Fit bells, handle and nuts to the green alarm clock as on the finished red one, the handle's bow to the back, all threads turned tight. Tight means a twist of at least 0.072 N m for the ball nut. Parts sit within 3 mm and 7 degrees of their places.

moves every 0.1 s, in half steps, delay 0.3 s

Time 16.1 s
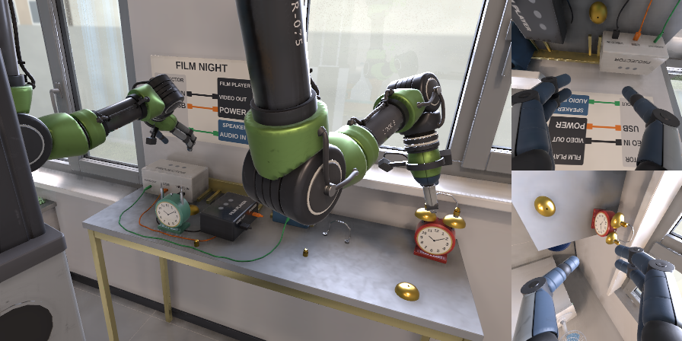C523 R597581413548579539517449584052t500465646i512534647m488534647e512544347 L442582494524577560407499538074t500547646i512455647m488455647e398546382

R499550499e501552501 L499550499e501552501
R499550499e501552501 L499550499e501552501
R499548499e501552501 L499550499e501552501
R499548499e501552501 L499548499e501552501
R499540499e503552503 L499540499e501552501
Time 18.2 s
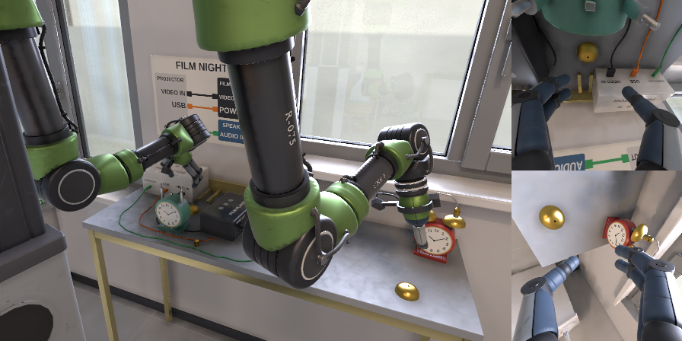C523 R597603413548579539516449584052t500465646i512534647m488534647e512567347 L444613499499591542407483534074t500547646i512455647m488455647e410569400

L507526513480494522500
L506520509486496517500
L503516506
L501512504496498507500
hold
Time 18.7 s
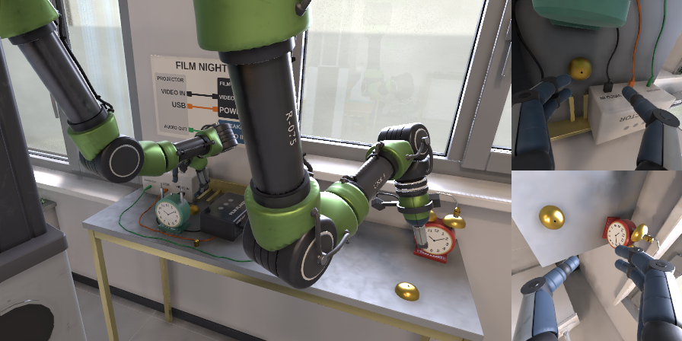C523 R597603413548579539516449584052t500465646i512534647m488534647e512567347 L446621503470594518413465534074t500547646i512455647m488455647e425563419

hold
hold
hold
L500518500500500497500
L503538500499500496500
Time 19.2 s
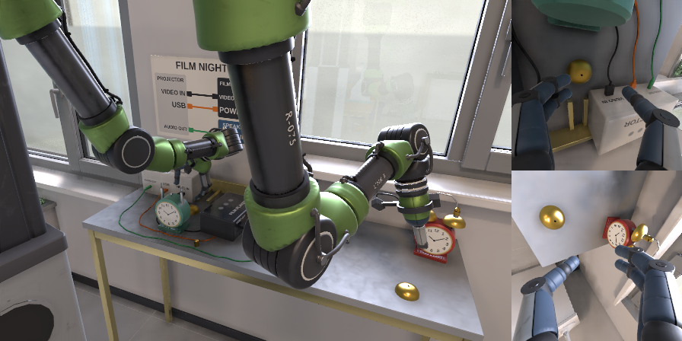C523 R597603413548579539516449584052t500465646i512534647m488534647e512567347 L447623504465593514414462534074t500547646i512455647m488455647e429561423

L503554500497500494500
L503556500499502493500
L500550500499502493500
L497542500
L497530500499500496500
L496520499
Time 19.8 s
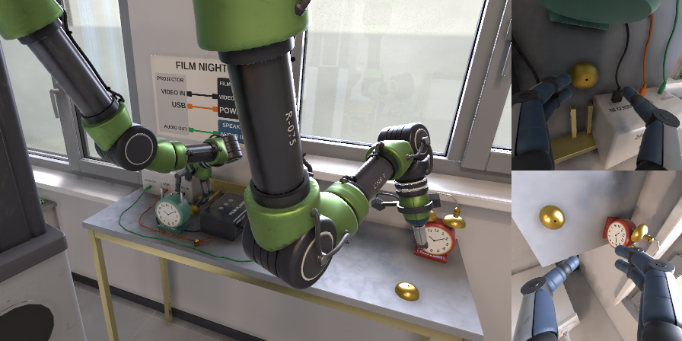C523 R597603413548579539516449584052t500465646i512534647m488534647e512567347 L447631504467594513413465535074t500547646i512455647m488455647e430560425

L499510499500500497500
hold
Li500499500
Lm500499500
hold
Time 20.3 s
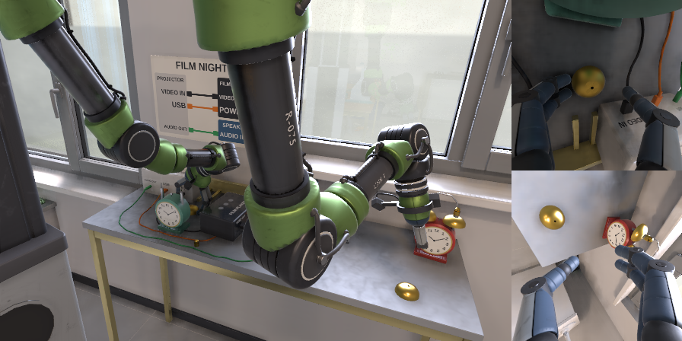C523 R597603413548579539516449584052t500465646i512534647m488534647e512567347 L447638504470595512412467536074t500547646i512455647m488455647e430559427

L497500500m500498500
L487500504i500498500
L476500507
L466500511
L463502511499498501500
L463500511500498503500
L463500511501500507500
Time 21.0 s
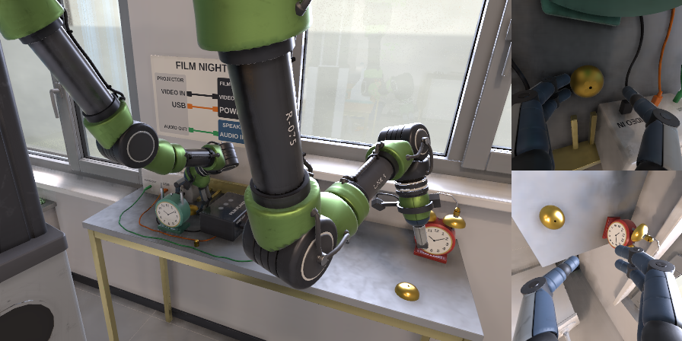C523 R597603413548579539516449584052t500465646i512534647m488534647e512567347 L446638505471595513412468536075t500547646i512454646m488454647e430559427

L463498511504500510500m500501500
L464498512505500514500
L464498512507500516500
L464496512505500517500i500501500
L463496511507500516500m500501501
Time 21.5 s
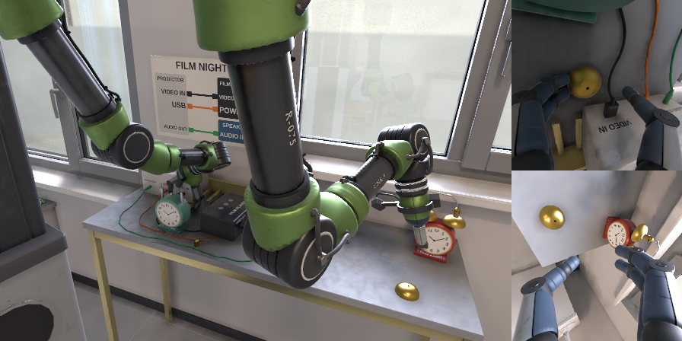C523 R597603413548579539516449584052t500465646i512534647m488534647e512567347 L439637507468594513413466535076t500547646i512454646m488453646e427560427

L463496511507500516500
L466496511507500516500
L467496509505500514500m500501500
L472498508504500513500
L477498508504500510500
